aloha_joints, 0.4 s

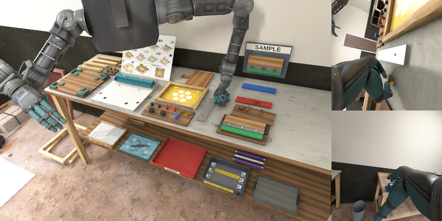R joints 44 36 -16 94 76 -71 1, 630 -201 429, 9 51 -86, 84 43 34, 96, tips 15 -12 123, 21 106 124, 4 106 125, -13 107 122. L joints -42 96 -51 104 -107 -49 117, 174 487 12, 53 22 -82, -40 92 -1, 5, tips 17 -32 105, 18 -60 106, 6 -44 69, -10 -40 62. Torso joints 512. Base. Camera 1230 104 869, -79 3 -62, 11 99 -9
[-0.734, 1.672, -0.888, 1.820, -1.868, -0.855, 2.047, 0.05, 0.017, -0.032, 0.105, 0.018, -0.060, 0.106, 0.006, -0.044, 0.069, -0.010, -0.040, 0.062, 0.768, 0.628, -0.281, 1.641, 1.323, -1.234, 0.013, 1.00, 0.015, -0.012, 0.123, 0.021, 0.106, 0.124, 0.004, 0.106, 0.125, -0.013, 0.107, 0.122, 0.512, 0.000, 0.000, 0.000]

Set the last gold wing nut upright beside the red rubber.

[-0.734, 1.682, -0.892, 1.827, -1.863, -0.862, 2.045, 0.25, 0.016, -0.020, 0.106, 0.016, -0.075, 0.107, 0.006, -0.043, 0.074, -0.010, -0.040, 0.065, 0.767, 0.628, -0.281, 1.641, 1.323, -1.234, 0.013, 1.00, 0.015, -0.012, 0.123, 0.021, 0.106, 0.124, 0.004, 0.106, 0.125, -0.013, 0.107, 0.122, 0.513, 0.000, 0.000, 0.000]
